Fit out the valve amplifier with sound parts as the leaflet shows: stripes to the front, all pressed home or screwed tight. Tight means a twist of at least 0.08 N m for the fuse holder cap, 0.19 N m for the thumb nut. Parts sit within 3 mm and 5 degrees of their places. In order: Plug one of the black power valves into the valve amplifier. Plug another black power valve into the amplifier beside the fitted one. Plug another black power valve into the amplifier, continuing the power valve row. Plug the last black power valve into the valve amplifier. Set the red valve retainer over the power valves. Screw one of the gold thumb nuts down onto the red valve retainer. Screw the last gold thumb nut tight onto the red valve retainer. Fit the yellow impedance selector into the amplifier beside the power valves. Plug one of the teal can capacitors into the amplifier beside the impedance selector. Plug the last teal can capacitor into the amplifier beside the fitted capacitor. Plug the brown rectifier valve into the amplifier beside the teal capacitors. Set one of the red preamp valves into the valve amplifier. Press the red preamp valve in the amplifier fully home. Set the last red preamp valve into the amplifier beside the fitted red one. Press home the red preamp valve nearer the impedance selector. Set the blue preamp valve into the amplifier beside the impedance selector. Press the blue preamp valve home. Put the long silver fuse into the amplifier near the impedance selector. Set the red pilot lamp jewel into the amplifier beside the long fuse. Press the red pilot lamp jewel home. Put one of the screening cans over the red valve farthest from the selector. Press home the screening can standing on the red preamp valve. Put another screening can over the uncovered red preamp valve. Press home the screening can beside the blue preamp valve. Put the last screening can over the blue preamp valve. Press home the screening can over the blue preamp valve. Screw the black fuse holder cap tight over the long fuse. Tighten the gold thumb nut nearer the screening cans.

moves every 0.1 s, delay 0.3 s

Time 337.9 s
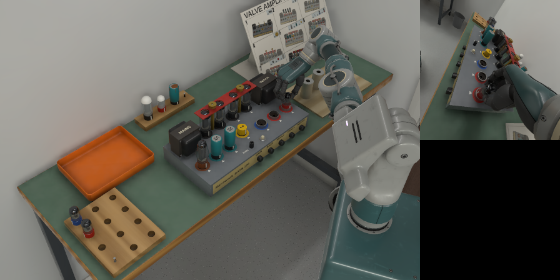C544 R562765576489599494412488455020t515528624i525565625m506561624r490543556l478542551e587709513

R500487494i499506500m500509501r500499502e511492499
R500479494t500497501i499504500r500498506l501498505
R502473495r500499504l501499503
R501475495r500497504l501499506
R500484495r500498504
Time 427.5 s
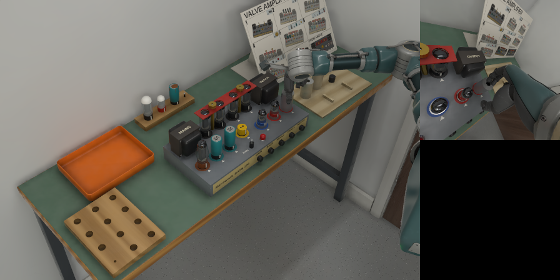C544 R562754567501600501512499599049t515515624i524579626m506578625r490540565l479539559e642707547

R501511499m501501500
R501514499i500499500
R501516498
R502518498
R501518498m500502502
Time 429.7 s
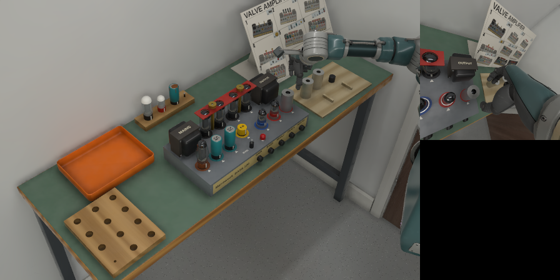C544 R568745578501600501489499599056t515512624i523583625m506583625r490540566l479539559e652702546

R518502526500482501500
R519504525500483501500
R519505525500483500500
R518507526500483500500
R518508526500482500500
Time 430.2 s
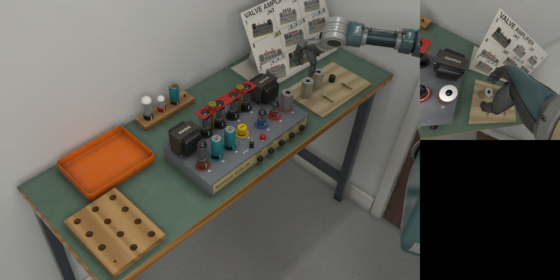C544 R577745591500600501460499592056t515512624i523583625m506583625r490540566l479539559e666695542

R518510526501482500500
R518511526501483501500
R518514525501483501500
R518517525501482500500
R517523524501483500500
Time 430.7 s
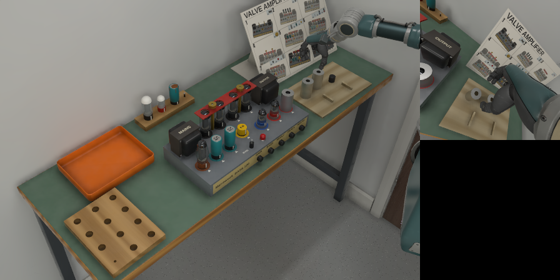C544 R586749606501600501433500574056t515512624i523583625m506583625r490540566l479539559e670693540

R515528521500485500500
R509527512501490500500
R504522503
R502511498
R501502498500500500500
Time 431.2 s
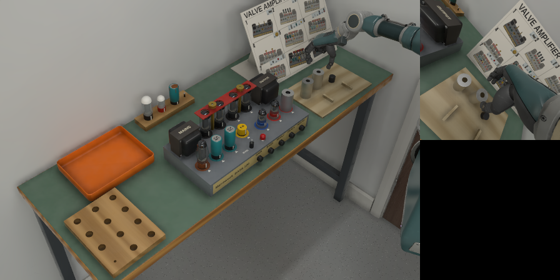C544 R596762622500600501413499549056t515512624i523583625m506583625r490540566l479539559e663698543

hold
hold
hold
hold
R500499497
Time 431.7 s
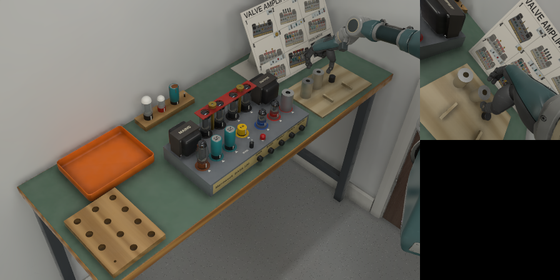C544 R596767622500600502412499547056t515512624i523583625m506583625r490540566l479539559e661700544

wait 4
R500499498
hold
hold
R501505498t500505500i500495500m500495500
R502511498500500499500
R502514499i500495500m500495500
R501513498t500504500i500495500m500495499
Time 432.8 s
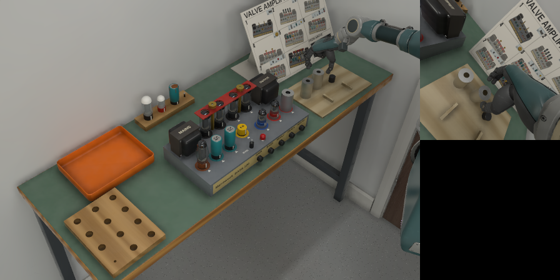C544 R596767622500600502412499547056t515512624i523583625m506583625r490540566l479539559e661700544

R501508498i500495500m500495499
Rt500504500i500496500m500495500
Rt500504500i500496500m500496500
R500498498i500496500m500496500
Rt500499500i500496500m500495500
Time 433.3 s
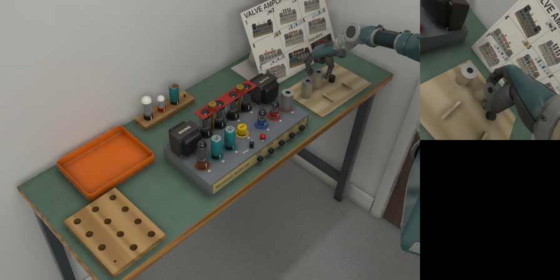C544 R597774622501600502412500547042t515518624i523575625m506575625r490540566l479539559e659701544

Rt500501500i501500500m500501500
Rt501509498i500498499m500498499r500501499l500500499
Rt502518497i499495499m500496498r500500497l500500498
Rt502521495i499491498m500491497l501500497
Rt501518496i499490498r500500497
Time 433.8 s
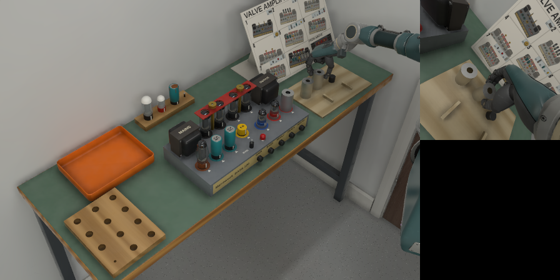C544 R597773622501600502412500547038t515518624i524572625m506571625r490540566l479539559e659701544

Rt501518496i499488498m500489497r500500497l501501497
Rr500500497
Rr500500497l500500498
Rm499491497r500500497l500500498
hold
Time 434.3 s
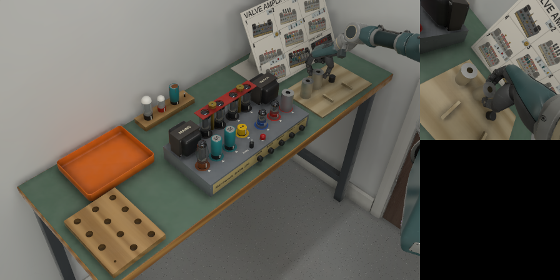C544 R597773622501600502412500547034t515522624i524571625m507570625r491540562l479539555e659701544

R500497498
R500489498t502520495r499501498l500501498
R500477498
R497464494
R491456487
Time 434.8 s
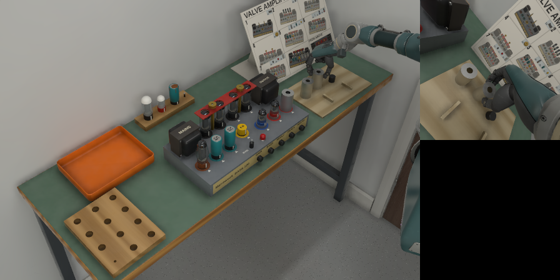C544 R597773622501600502412500547033t515522624i524571626m506569625r491540559l479540553e660701544

R485455479500499500500r500502499l500501499
R479458472
R475463467500500500500
R473466465e505500498
R470471463
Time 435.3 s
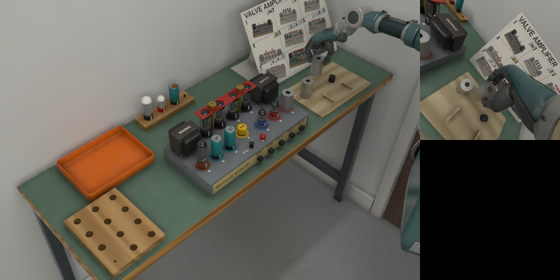C544 R593755617500600502412499547033t515522624i524571626m506570625r490541557l478541551e665696542

R469474461
R468477459
R468480459
R467485458
R467489457
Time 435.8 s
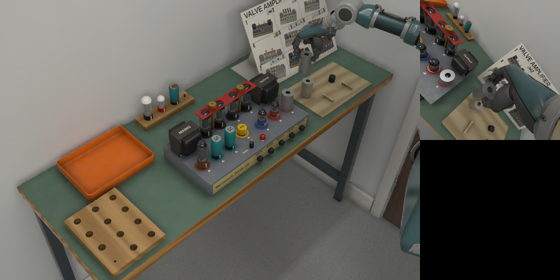C544 R576737596500600502412499547033t515522624i524571626m506570625r490542556l478542551e668695541

R467495457e483504506
R468502458e481504506
R473513465e484505505
R481522475e489506504
R491525486e496504502
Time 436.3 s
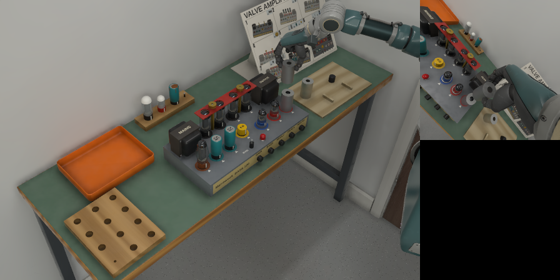C544 R559731574500600502412499547033t515522624i524571626m506570625r490542556l478542551e661698544

R497523493e500502501
R500513497
hold
hold
hold
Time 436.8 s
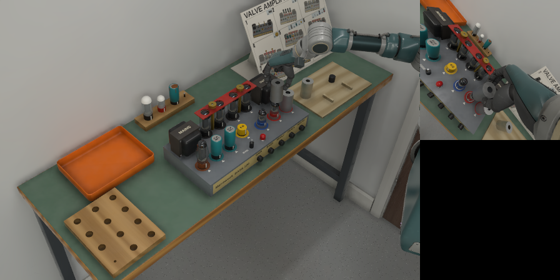C544 R551743565500600502412499547033t515522624i524571626m506570625r490542556l478542551e655700545

hold
hold
R501499499
R501499500
hold
hold
Ri498489497m501492498r500501500
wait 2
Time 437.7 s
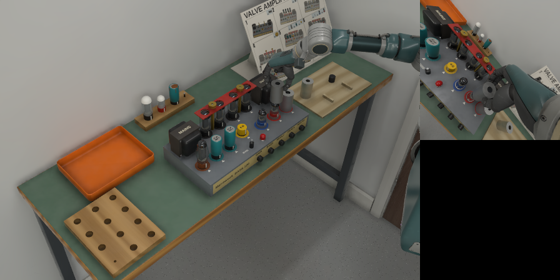C544 R552743565500600502412499547033t515522624i524571626m506570625r490542556l478542551e655700545

hold
hold
R501500498500500501500
R501502498
R501508498500500501500
R500515498
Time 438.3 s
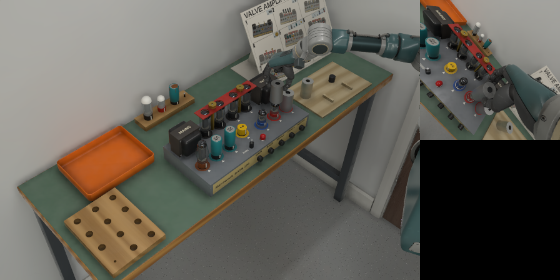C544 R551743565500600502412499547034t515522624i524571625m507570625r490543556l478542551e655700545

R501521498
R501525499
R501525499
R500521499
R500516498
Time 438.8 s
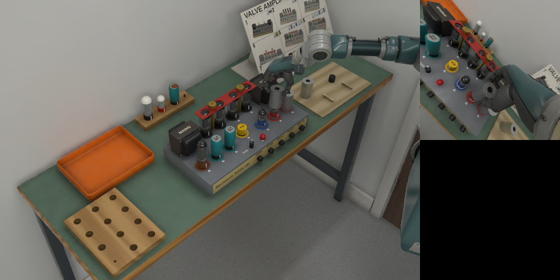C544 R551749565499600502412498547034t515522624i524571625m507570625r490543556l478542551e656700545

R501511498
R501505498
hold
hold
R501500499t503523494i498487497m499490497
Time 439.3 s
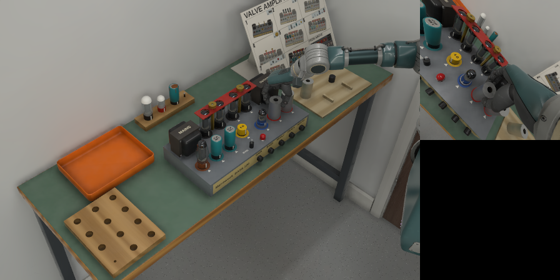C544 R551759565499600502411498546034t515522624i524571625m507570625r490543556l478542551e656702545

R500502499t504533489i498482495m499485494
R500504498t504534488
R501506498t504535488i498480494m500484494
R501506498499500500500i497480494
hold
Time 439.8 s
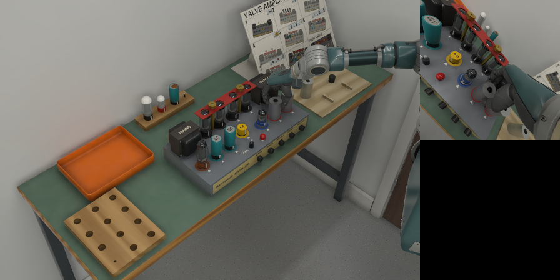C544 R551761565498600502412498547033t515522624i524571625m506569625r490543556l478542551e656702545

hold
R501503498t504527492i498485496m500488496
R501500498t501509498i499495499m500496499
R500499498t500499500i500501500m500501500
R500497498t500499500i500501500m500501500
R501492498t500499500i500502500m500502500
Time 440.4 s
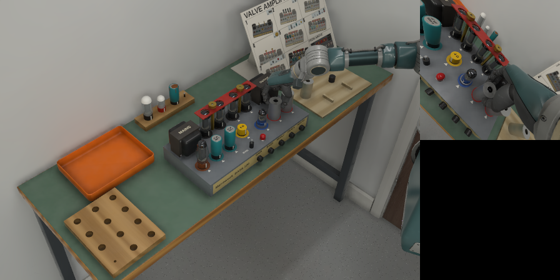C544 R551761565498600501412498547033t515522624i524571625m506569625r490543556l478542551e656702545

R501487498t500499500i500502500m500502500
R501485498t500495500i500506500m500506500r500499501l500499501
R501486498t500494500i500506500m500507500r500500503l501497503
R507491495t500496500i500504500r500498506l500499504
R513497491501500499500r500499504l500499503
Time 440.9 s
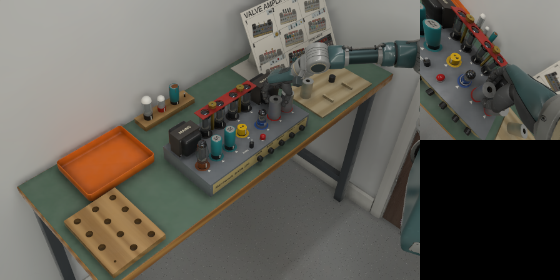C544 R551758565499600501412498547038t515520624i524574625m506572625r490543556l478542551e656701545

R516499489r500497504l500500506
R515500489r500498503
R509502493r500499503
R503504497r500500502
R500506499
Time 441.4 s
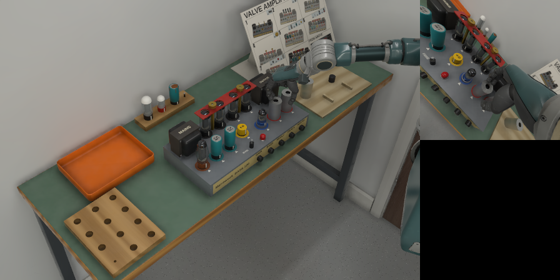C544 R556754562499600502412499547049t514515624i524579625m506579625r490541562l478539555e660699544

R501508499500500499500r500501502
R501511499
R501513499m500501501
R502516499
R502518499
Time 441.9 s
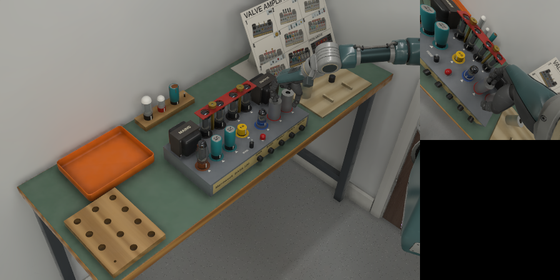C544 R558755561498600502412497547049t514515624i524578625m506578625r490540565l478539559e662697543

R502518499i500502501m500502502
hold
Rm500504502
Ri500503501
Rt501498500i500507501m500507502
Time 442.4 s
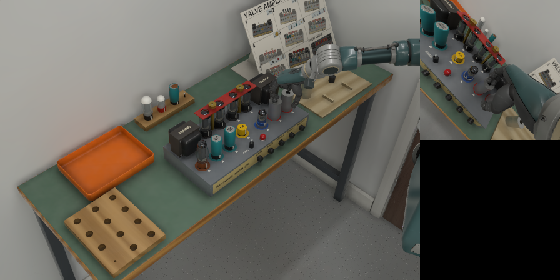C544 R558756561496600504412494546047t514515624i524577624m506577624r490541566l478539559e663697543

R502511499t501497500i500509501m500509502
R502506499i500510501m500510502
R500501499t500498500i500509501m500510502
R500496501m500509502
R501489504499501498500i500505500m500508501
R505482509500502499500i500497500m500503500
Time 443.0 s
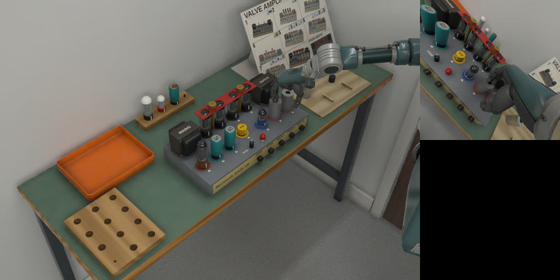C544 R558755561497600503412496546052t515512624i524580625m506580625r490541566l478539559e663697543

R514483521500505499500i500495500m500496499
R522489533500507500500m500494499
R526496541500508500500
R527503543500508500500
R527508543500508500500
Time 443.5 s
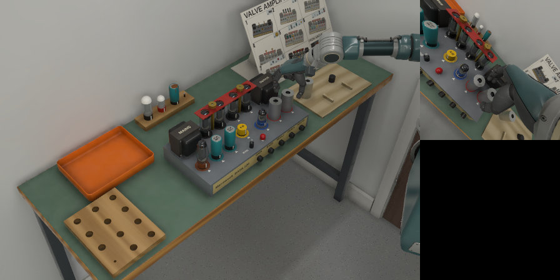C544 R562749568500600502414499551059t515511624i524584626m506586626r490541566l478539559e664696543

R527511543501508500500
R526514542501508500500
R525518540500508500500
R522522536500507500500
R518525529501505500500
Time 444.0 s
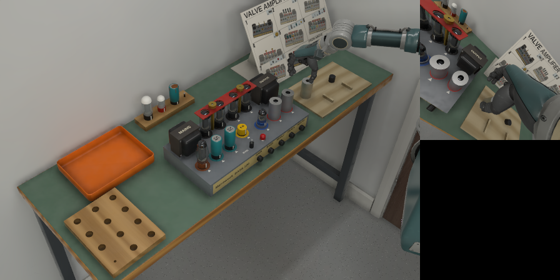C544 R575752590500600502422499562057t515511624i524583626m506583625r490541566l478539559e669692541

R512524517501503500500
R506520506
R501511500
R500503498
hold
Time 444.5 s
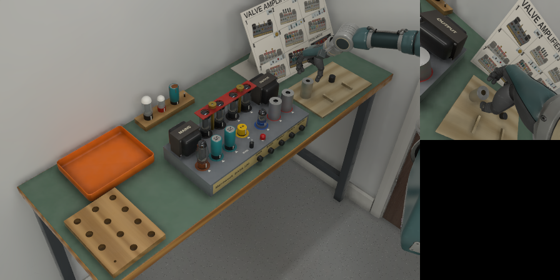C544 R585764608500600501429499570057t515511624i524583626m506583625r490541566l478539559e667694542

hold
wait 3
R500505499500501499500t500505500i500496499m500495500
R500512499
R500515499i500495500m500495500
R500513498t500504500i500495500m500495500
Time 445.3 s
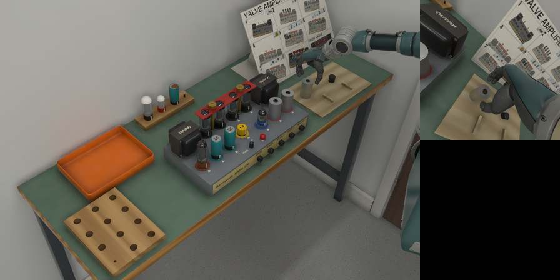C544 R585767608500600502429499570056t515511624i524583626m506583625r490541566l478539559e666695542

R500507498t500504500i500495500m500495500
R501502498i500495500m500495500
Rt500504500i500496500m500495500
Rt500504500i500496500m500495500
Rt499500500i500495500m500495500
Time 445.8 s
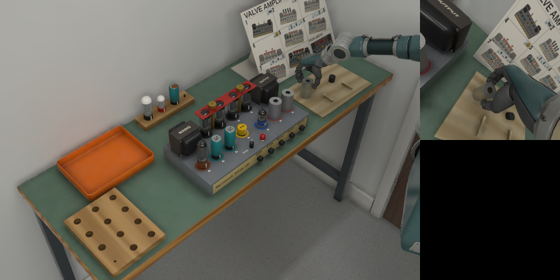C544 R585773609501600502430500571044t515517624i523576625m506576626r490541566l478539559e664697543

Rt500503500i500499500m500498499
Rt501512498i500496499m500496498r500500498l501500499
Rt502521496i499494498m500493497r500500497l501500497
Rt502521495i499491498m500491497
Rt502520495i499489498m500489497r500500497
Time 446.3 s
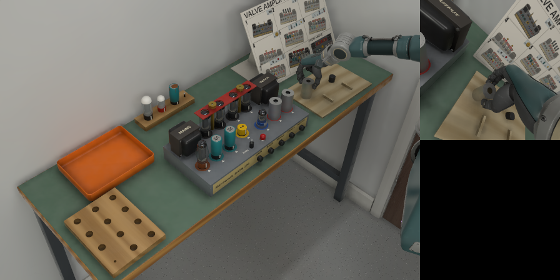C544 R585773609501600502430500571037t515518624i524571626m506570626r490541566l478539559e664697543

Rr500500497l500500498
Rl500500498
Rr500500497l501501498
Rt501520495r500500497l501501498
hold
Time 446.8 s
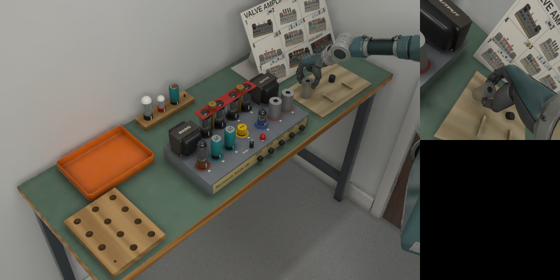C544 R585773609501600502430500571033t516522624i524571625m506570625r490540562l479539556e664697543

R500497498r500501497l500500498
R500489498
R499479497
R494467492r499501499l500501499
R489459486
R484457480
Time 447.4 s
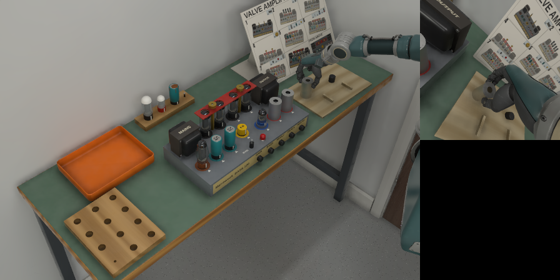C544 R585772609501600502430500571033t515522624i524571625m506569625r491541557l479540552e664696543

R480459474t502520495r500501499l500501499
R476464470
R474468468
R472472465
R470476464
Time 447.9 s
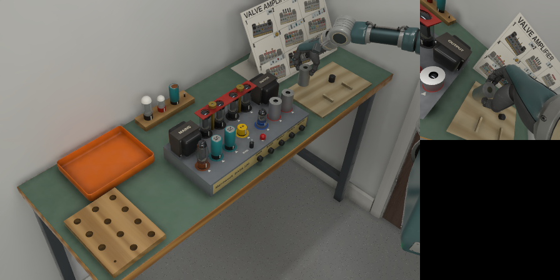C544 R580754602501600502430499571033t515522624i524571625m506569625r490542557l479541551e667693542

R469479463
R469482462
R468486460
R468489460e472511507
R467495459e469508507
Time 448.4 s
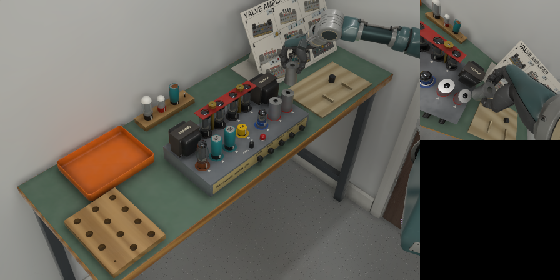C544 R565739584501600502430499571033t515522624i524571625m506569625r490543556l478542551e661697544

R468501460e469509505
R474509467e474511503
R481516475e482510501
R490520485e492508500
R496519493e498507499
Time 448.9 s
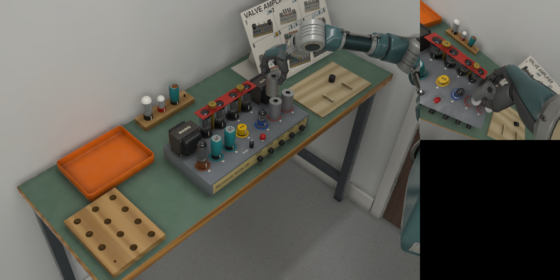C544 R548734563501600502430499571033t515522624i524571625m506569625r490543556l478542551e644703547

R500512498
hold
hold
hold
hold
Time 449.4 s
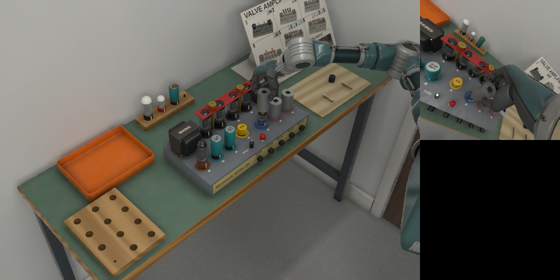C544 R540743554501600501430500571033t515522624i524571625m506569625r490543556l478542551e639707547

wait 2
R501500499500500501500
R501502499500500502500
R501508498500500502500
R501514498t503520495i498489497m500490497
R501521499
R501525499
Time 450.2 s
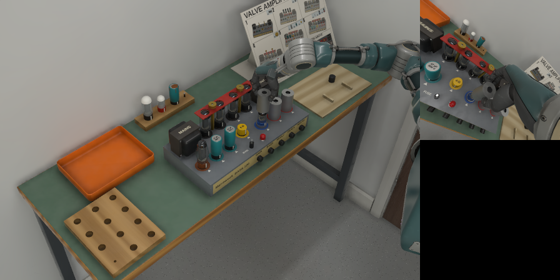C544 R540743554499600501430499571033t515522624i524571625m506569625r490543556l478542551e640707547

R501524499
R500520499
R500516498
R500511498
hold
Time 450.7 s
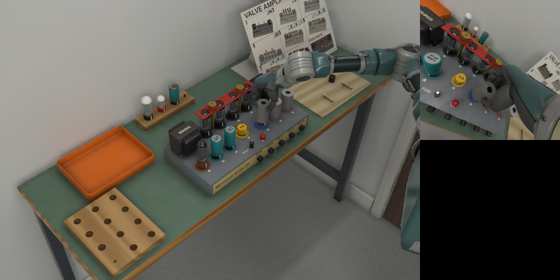C544 R540753554499600501430498571033t517521624i524571625m507569625r490543556l478542551e641709547

R501500499
Rt500520495m499491497
hold
Rt501524493i498487497m499489496
R500501498t503533489i498482495m500484494l500500501
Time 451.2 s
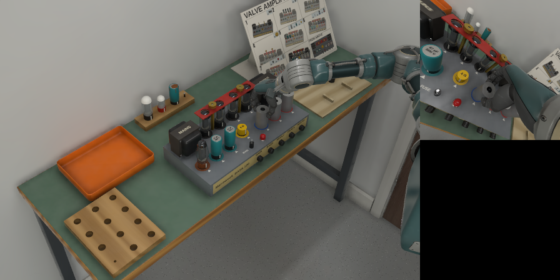C544 R540760554499600501430498571033t517521624i524571625m507569625r490543556l478542551e641711546

R500502498t503535488
R501504499t503535487i498480494m500483493
R501506499
hold
hold
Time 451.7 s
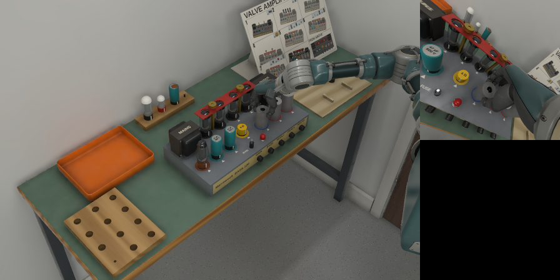C544 R540760554499600501430498571033t516522624i524571625m506569625r490543556l478542551e641711546

R500503498t503527492i497485496m499487495
R501500498t501509498i499495499m500495499
R501499498t500499500i500501500m500501500
R501497498t500499500i501501500
R501492498t500499500i500502500m500502500
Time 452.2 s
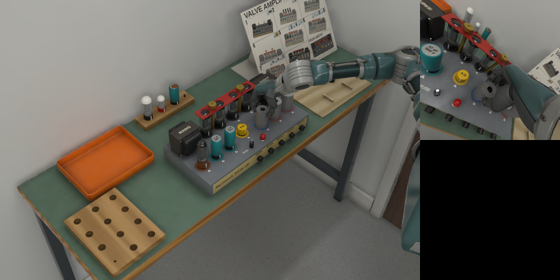C544 R540761554498600501430498571032t515522624i525571625m506569625r490543556l478542551e641711546

R501487499t500499500i500502500m500502500
R500485499t500496500i500506500m500507500r500499501l500499501
R501486498t500494500i500507500m500508500r500497503
R506491493t500496500i499504500m500506500r500498506l500499503
R510496488500500499500r500499504l501498506
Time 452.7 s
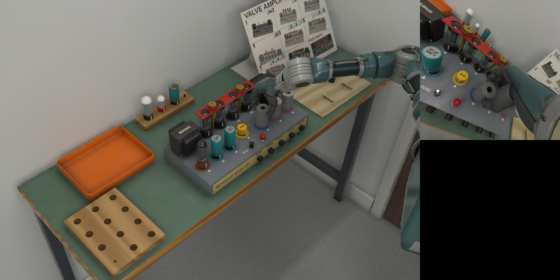C544 R540758554499600501430498571038t515519624i524573625m506572626r490543556l478542551e641710547

R512499485r500500503
R511500485r500500502l500500503
R508502490501500499500r500500502l500500502
R503504496r500500502
R500506499r500500502
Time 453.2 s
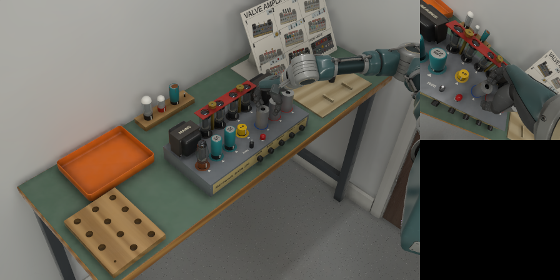C544 R544754550499600501430499571049t515515624i524579625m506579626r490540561l478539557e644708547

R500508499r500500502l501500501
R501510498r500500502
R501513498
R501515498
R502517498i500502501m500502501
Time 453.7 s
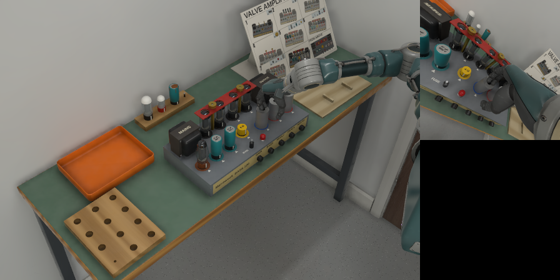C544 R545755548499600503430497571048t515515624i523578625m506578625r490540565l478539559e645708547

R502518498
Rm500503502
Ri501503501
Ri501504501
R501516499t500503500i501499501m500500501
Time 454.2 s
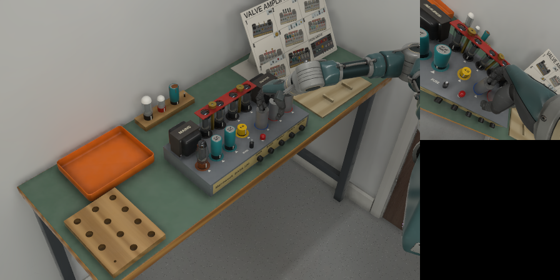C544 R545755548497600504430495571048t515515624i523577625m506577624r490540566l479540559e646708546

R501511498t500505500i501497501m500497501
R501505498t500501500i500500501m500500501
R501500498t500508499i500496500m500496500r500500499l500500499
R502495498t501520496i499490498m500490497r500500497l500500497
R504487501t503532491i499483496m499484495
R508480506499502500500t503529491i499484497m499485496r500500497
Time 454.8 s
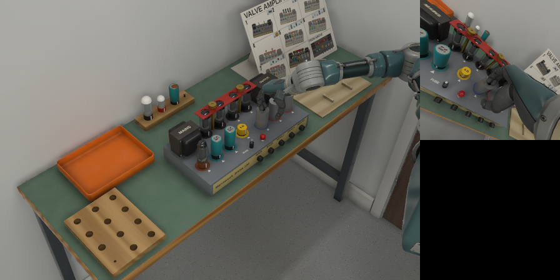C544 R545755548497600504430496571044t515518624i524576625m506576625r490540566l479540559e646708546

R517481518500504500500t499485504i501507502m500507503r500500502l500500502
R526486529500506500500r500500502l500500502
R531492535500508500500
R533496537500508500500t499490501r500500502l500500501
R534500538500508500500
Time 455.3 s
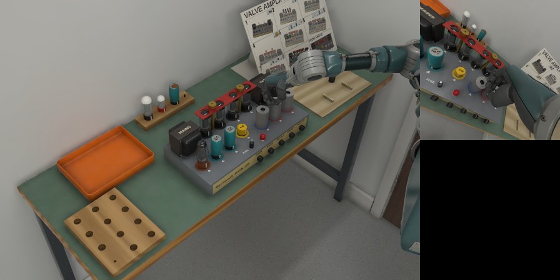C544 R549749552500600502432498573001t517546618i523562623m506562622r490540563l479540557e649705546

R534503537500509500500e523486493
R533506537500509500500e520490493
R533506537500508500500e517491493
R533507537501508500500
R533509537501508500500
